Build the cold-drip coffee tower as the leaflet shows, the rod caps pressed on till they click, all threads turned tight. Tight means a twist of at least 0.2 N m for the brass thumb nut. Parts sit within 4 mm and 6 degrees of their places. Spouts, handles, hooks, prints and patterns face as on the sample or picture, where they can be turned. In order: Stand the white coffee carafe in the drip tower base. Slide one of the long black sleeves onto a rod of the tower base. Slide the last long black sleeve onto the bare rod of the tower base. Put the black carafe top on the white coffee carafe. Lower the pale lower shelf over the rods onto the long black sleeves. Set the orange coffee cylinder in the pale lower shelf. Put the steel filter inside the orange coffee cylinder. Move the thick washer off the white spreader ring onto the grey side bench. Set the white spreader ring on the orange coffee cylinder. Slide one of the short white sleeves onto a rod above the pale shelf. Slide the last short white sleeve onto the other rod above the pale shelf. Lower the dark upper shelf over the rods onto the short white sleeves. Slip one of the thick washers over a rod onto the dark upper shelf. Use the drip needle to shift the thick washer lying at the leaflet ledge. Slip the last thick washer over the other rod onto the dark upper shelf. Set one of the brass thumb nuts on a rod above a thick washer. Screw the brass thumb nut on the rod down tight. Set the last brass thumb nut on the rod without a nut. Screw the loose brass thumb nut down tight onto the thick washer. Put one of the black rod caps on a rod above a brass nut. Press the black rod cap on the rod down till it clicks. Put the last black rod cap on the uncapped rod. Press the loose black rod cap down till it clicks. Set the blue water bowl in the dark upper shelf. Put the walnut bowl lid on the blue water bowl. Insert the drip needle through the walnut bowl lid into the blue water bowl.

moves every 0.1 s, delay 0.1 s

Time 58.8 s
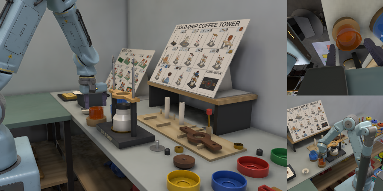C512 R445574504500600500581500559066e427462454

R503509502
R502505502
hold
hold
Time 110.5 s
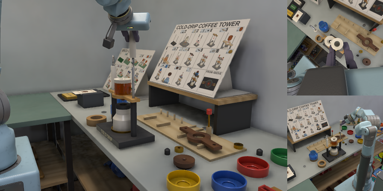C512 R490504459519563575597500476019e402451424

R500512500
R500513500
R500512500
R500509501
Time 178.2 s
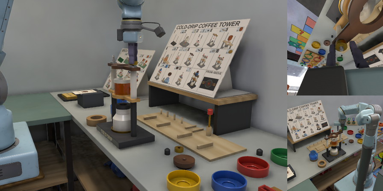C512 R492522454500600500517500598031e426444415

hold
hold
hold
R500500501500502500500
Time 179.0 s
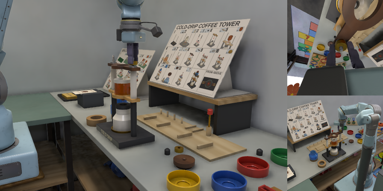C512 R491522455500600500548500588028e424443418

R497501505500551500500
R497501506500552500500
R498501506500553500500
R499501507500552500500
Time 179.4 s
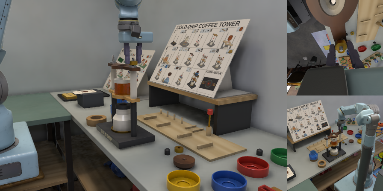C512 R489522456500600500592500539028e422442422

R501501507500552500500
R502501506500551500500
R503501506500552500500
R504501505500552500500e503501505
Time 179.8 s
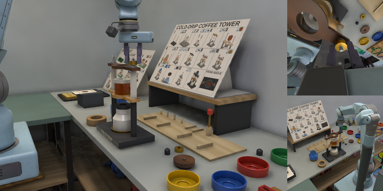C512 R489522459500600500590500455028e421441427

R504501505500551500500e504501504
R505501504500552500500
R506501503500551500500
R506501502500551500500
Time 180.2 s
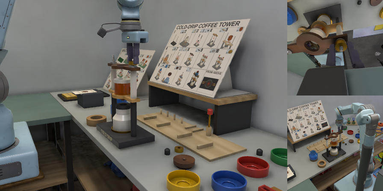C512 R491522461500600500542500409028e422441428

R506501501500551500500
R506501499500552500500
R505501498500552500500
R505501497500552500500
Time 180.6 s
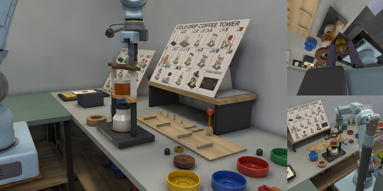C512 R494522461500600500459500409028e423442432

R504501496500554500500
R503501496500554500500
R502501495500554500500e500500502
R501501495500553500500e499500501
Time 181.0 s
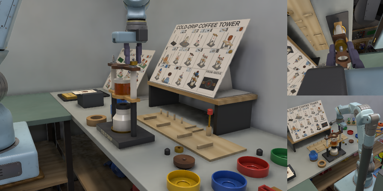C512 R496522459500600500406500467028e424442434

R500501495500553500500
R499501495500553500500
R497501495501554500500
R496501496500553500500
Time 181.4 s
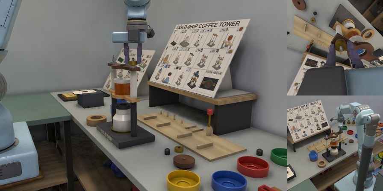C512 R496522457500600500407500536028e423442435

R496501497500551500500
R495501498500551500500
R496501499500542500500
R497501500500532500500
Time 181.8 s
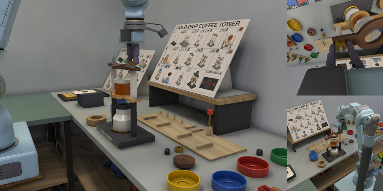C512 R494522455500600500457500590028e421441437

R498501501500518499500
hold
R500501502500501500500
hold
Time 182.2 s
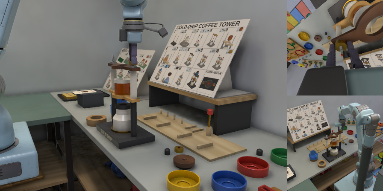C512 R493522454500600500478500598028e419441438

hold
R500500501500499500510
R500500501500499500506
R500500500
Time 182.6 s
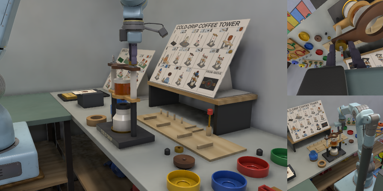C512 R493522454500600500478500598038e419441438

R501500500500498500500
R502500500500488500500
R504500500500476500500
R505500501500463500500
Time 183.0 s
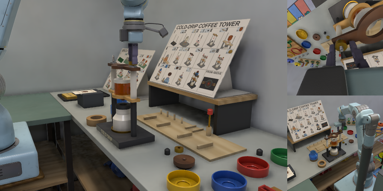C512 R494522454500600500467500594034e420441438

R506500503500453500500e507502493
R505500505500448500500
R504500506500448500500
R503500508500447500500
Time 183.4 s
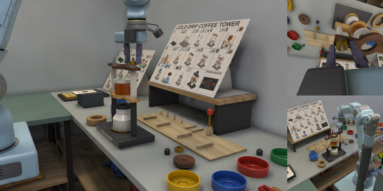C512 R496522456501600500409500542034e423442435

R502500508500448500500
R500500507500446500500
R498500508500446501500
R497500507500446501500
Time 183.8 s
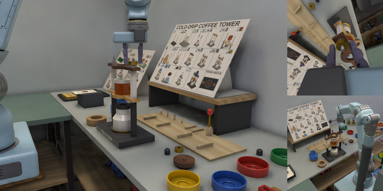C512 R496522459501600501404501473034e424442434

R495500506500445500500
R493500505500446499500
R493500504500448500500
R494500503500448500500e499499492
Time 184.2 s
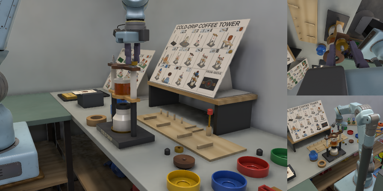C512 R494522462500600501453501412034e424442433

R493500501500447500500e498499491
R492500499500449500500e496498493
R493500499500450500500e496498494
R494500497500450500500e496498494
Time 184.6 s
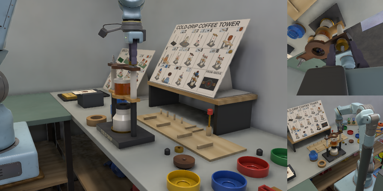C512 R491522462500600501529501404034e423442430

R494500496500450500500e495499493
R494500495500450499500e496499493
R496500494500450499500
R498500493500451500500
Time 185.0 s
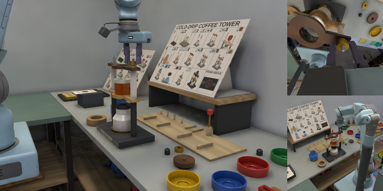C512 R488522460500600500591500459034e421441426

R499500493500450500500
R500500492500450500500
R501500493500450500500
R503500493500450500500
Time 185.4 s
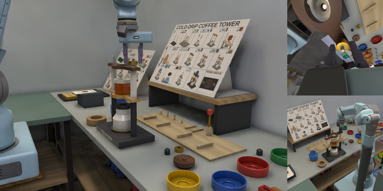C512 R488522457500600500595500532034e421441423

R504500494500450500500
R505500494500448500500e507504486
R506500496500452500500
R506500499500463500500
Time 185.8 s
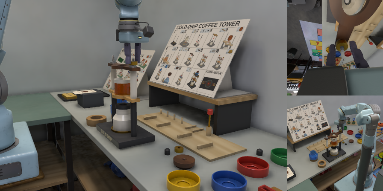C512 R490522454500600500555500584034e422442419

R504500502500474500500
R502500501500488500500
hold
hold
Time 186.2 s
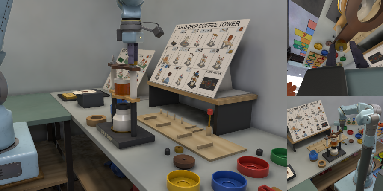C512 R491522454500600500526500597034e425443416

R500500501500501500485
hold
hold
hold
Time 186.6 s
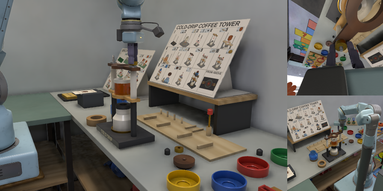C512 R491522454500600500526500597028e425443416

R500500501500502500500
R499500501500511500500
R498501502500523500500
R497501503500536500500
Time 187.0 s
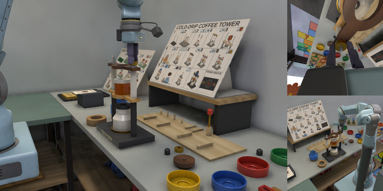C512 R491522455500600500537500593027e425443417

R497501504500546500500
R497501505500551500500
R498501506500550499500
R498501506500550499500
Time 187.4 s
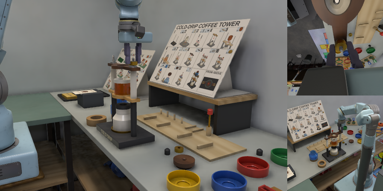C512 R489522456500600500591500542027e422442422

R500501506500551500500
R501501506500551500500
R502501506500551500500
R503501506500550500500e502500504
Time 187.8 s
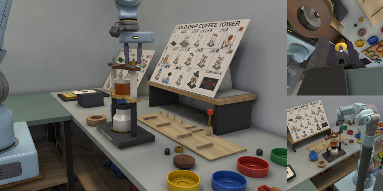C512 R489522459500600500597500477027e421441426

R504501505500550500500
R504501505500549500500
R505501504500551500500
R506501503500552500500
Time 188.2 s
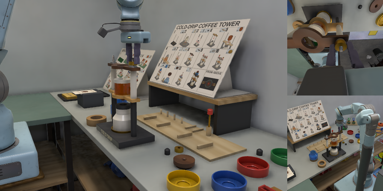C512 R491522461500600500547500412027e422441429

R506501502500553500500
R506501501500551500500
R506501500500551500500
R506501498500553500500
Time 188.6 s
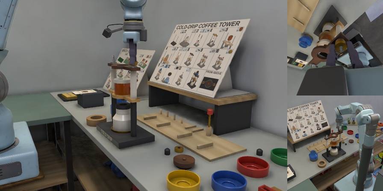C512 R493522461500600500481500402027e423442431

R505501497500553500500
R505501497500553500500e502501502
R504501496500555500500
R503501495500556500500
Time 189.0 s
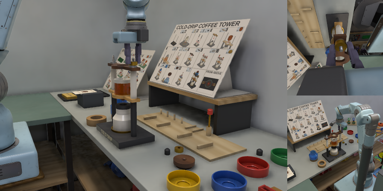C512 R495522460500600500416500445027e424442433

R501501495500554500500
R500501495500552500500
R499501495500552500500
R498501496500552500500
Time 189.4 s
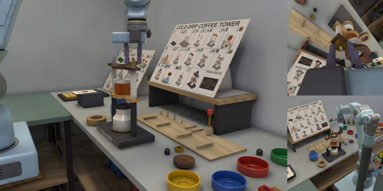C512 R496522457500600500406500533027e423442436

R497501496500552499500
R496501497500553499500
R496501498500548500500
R497501499500538500500
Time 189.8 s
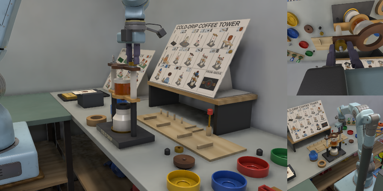C512 R494522455500600500447500585027e421441437

R498501500500525500500
hold
R500501501500503499500
hold
